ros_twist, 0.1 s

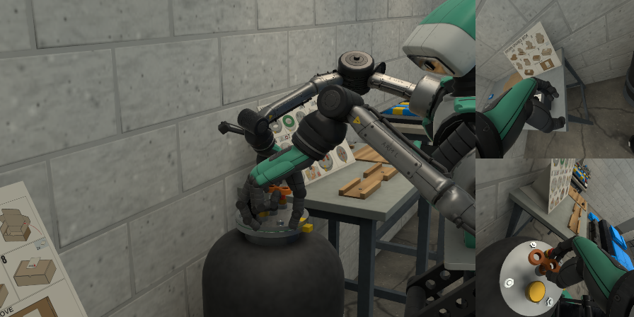R 516 -157 106, 0 0 -100, -23 -97 0, 23, tips 16 28 124, 24 65 126, 7 66 125, -10 43 56, -22 41 51. L 339 399 231, 0 -1 -100, -99 -17 1, 44, tips 15 -17 125, 24 -76 125, 6 -77 125, -10 -40 66, -22 -39 60. Base. Camera 93 1224 567, 34 -91 -26, -94 -34 -3

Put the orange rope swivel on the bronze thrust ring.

right_twist: {linear: {x: -0.004, y: 0.004, z: -0.032}, angular: {x: 0.00, y: 0.00, z: -0.02}}
right_gripper: {position: 0.008}
right_thumb: {thumb_x: -0.013, thumb_y: 0.000, thumb_z: -0.007}
right_index: {index_x: 0.000, index_y: 0.000, index_z: 0.000}
right_middle: {middle_x: 0.000, middle_y: 0.000, middle_z: 0.000}
right_ring: {ring_x: 0.000, ring_y: 0.000, ring_z: 0.000}
right_little: {little_x: 0.000, little_y: 0.000, little_z: 0.000}
left_twist: {linear: {x: 0.000, y: 0.000, z: 0.000}, angular: {x: 0.00, y: 0.00, z: 0.00}}
left_gripper: {position: 0.044}
left_thumb: {thumb_x: 0.000, thumb_y: 0.000, thumb_z: 0.000}
left_index: {index_x: 0.000, index_y: 0.000, index_z: 0.000}
left_middle: {middle_x: 0.000, middle_y: 0.000, middle_z: 0.000}
left_ring: {ring_x: 0.000, ring_y: 0.000, ring_z: 0.000}
left_little: {little_x: 0.000, little_y: 0.000, little_z: 0.000}
cmd_vel: {linear: {x: 0.000, y: 0.000}, angular: {z: 0.00}}
